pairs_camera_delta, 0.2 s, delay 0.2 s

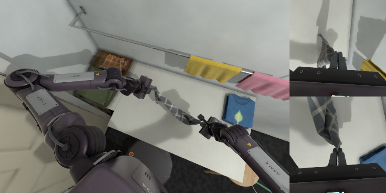R 350 169 782, 6 5 100, 61 -79 0, 3. L 43 -49 744, 56 -2 83, 41 -87 -29, 2. Base. Camera 988, -9 -32 -94

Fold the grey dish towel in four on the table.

R: position x=-10 y=-18 z=-58 rotation rx=+4.4 ry=+0.6 rz=-3.4 grip=-3 | L: position x=-33 y=-5 z=+11 rotation rx=-1.9 ry=-0.3 rz=-1.6 grip=-2 | base forward=+0 left=+0 turn_left=+0.0
